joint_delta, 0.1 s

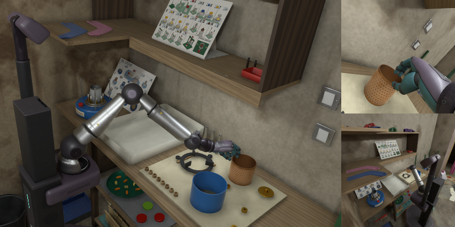R joints 15 50 -33 80 -22 -25 44, 680 -423 146, 50 -35 -79, 65 -45 61, 22, tips 15 28 124, 24 65 126, 6 66 126, -10 40 66, -21 39 60. Torso joints 565. Base. Camera -429 -1100 1008, 62 64 -46, 75 -66 9

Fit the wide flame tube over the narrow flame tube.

R499509497499509494497500t500500500i500500500m500500500r500500500l500500500
